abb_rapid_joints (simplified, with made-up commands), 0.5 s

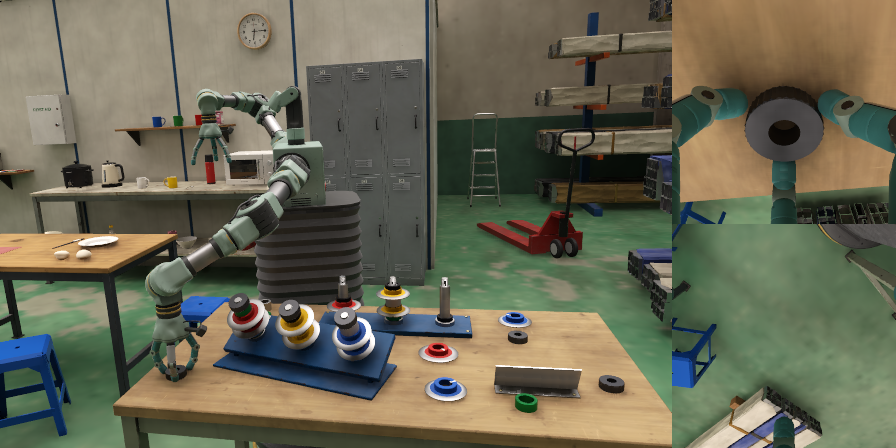R joints -28 133 56 112 -85 111 107, 373 -256 463, 0 0 -100, 0 100 0, 142, tips 0 -82 147, 71 41 147, -71 41 147. L joints 45 76 -69 58 -107 77 55, 355 687 18, 0 0 -100, -14 99 0, 53, tips 0 34 147, 30 -17 147, -30 -17 147. Torso joints 440. Base. Camera 0 1938 647, -5 -98 -21, -100 6 -5
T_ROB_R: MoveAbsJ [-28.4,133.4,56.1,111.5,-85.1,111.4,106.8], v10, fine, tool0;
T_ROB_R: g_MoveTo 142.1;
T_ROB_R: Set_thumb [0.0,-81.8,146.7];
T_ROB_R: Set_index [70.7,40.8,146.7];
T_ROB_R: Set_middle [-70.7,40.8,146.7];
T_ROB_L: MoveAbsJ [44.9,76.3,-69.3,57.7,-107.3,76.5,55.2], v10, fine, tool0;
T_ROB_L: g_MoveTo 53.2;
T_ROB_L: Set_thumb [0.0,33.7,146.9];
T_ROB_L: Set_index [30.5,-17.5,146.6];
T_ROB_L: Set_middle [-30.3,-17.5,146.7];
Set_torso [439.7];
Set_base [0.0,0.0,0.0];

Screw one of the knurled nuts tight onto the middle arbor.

T_ROB_L: MoveAbsJ [44.6,76.0,-69.3,57.4,-107.1,76.1,55.2], v10, fine, tool0;
T_ROB_L: g_MoveTo 29.1;
T_ROB_L: Set_thumb [0.0,6.1,135.3];
T_ROB_L: Set_index [-2.6,1.3,129.9];
T_ROB_L: Set_middle [2.6,1.3,129.2];
